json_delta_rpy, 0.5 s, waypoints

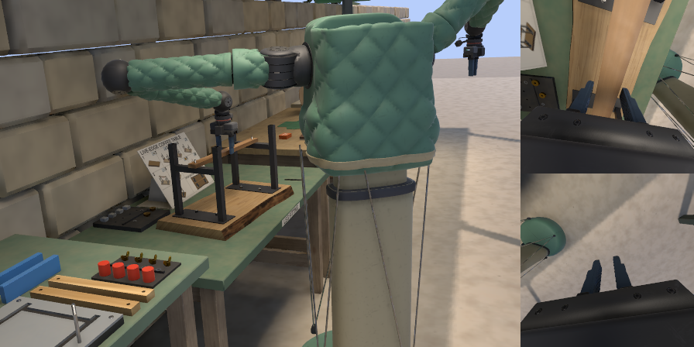R 506 -769 1222, 0 0 -100, 55 -84 0, 22. L 484 388 988, 0 0 -100, -66 -75 0, 48. Base. Camera -1693 669 1491, 95 -18 -27, -21 -98 -6

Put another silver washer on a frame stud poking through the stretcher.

{"right": {"position": {"x": -0.2, "y": 0.0, "z": 0.1}}, "left": {"position": {"x": 0.3, "y": 0.2, "z": 43.1}, "rotation": {"roll": 0.0, "pitch": -0.1, "yaw": 0.0}}}
